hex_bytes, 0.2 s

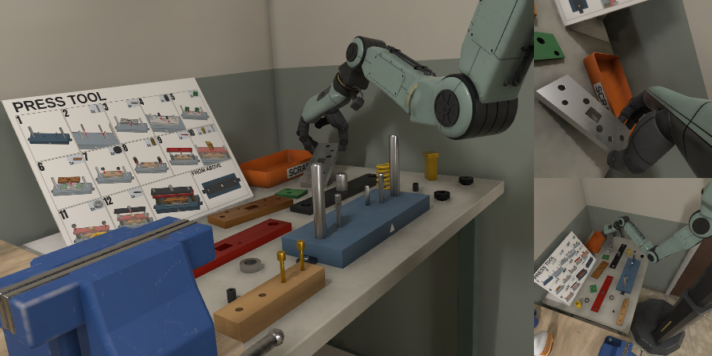R 130 233 1224, 17 88 44, -93 0 37, 52, tips 20 20 149, 31 91 150, 8 91 150, -14 51 67. Base. Camera 306, -2 24 97, 100 8 0

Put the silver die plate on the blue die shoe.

8068417C67CC79A78DADC800800800800800800800800800800800800800800800
